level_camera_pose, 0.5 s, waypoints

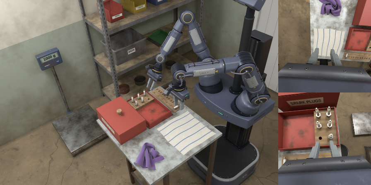R -35 1193 1438, -41 86 -29, -58 0 82, 30. L 120 992 1028, 1 100 0, -57 0 82, 36. Base. Camera 1301, -6 65 76, 100 9 0
R491798610459586471442500582030 L530748507501600500443500582036 B500500500

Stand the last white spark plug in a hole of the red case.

R513801593506600504442500582030
